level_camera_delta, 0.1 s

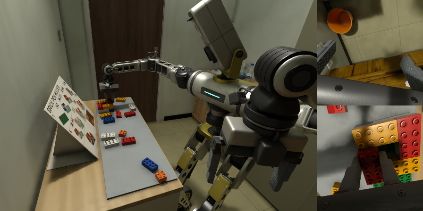R -285 467 994, 0 100 0, -92 0 -39, 30. L 177 256 228, 0 100 0, 100 0 -10, 110. Base. Camera 1331, 3 43 90, 100 -6 0

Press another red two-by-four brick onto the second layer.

R500506499500500500470 L500500500 B500500500
